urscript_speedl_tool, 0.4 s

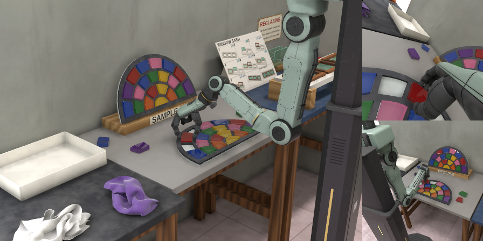R 31 892 1981, -1 100 2, -99 -1 14, 44, tips 20 24 148, 31 87 150, 9 87 151, -13 52 67. Base. Camera 927, 0 39 92, 100 -1 0

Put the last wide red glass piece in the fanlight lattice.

speedl(in_tool([-0.001, 0.001, -0.043, 0.00, 0.00, 0.00]), a=5)
rq_move(137)
set_thumb([0.000, -0.016, 0.000])
set_index([0.001, 0.016, -0.002])
set_middle([0.000, 0.013, -0.002])
set_ring([0.000, 0.000, 0.003])
set_base([0.000, 0.000, 0.000])
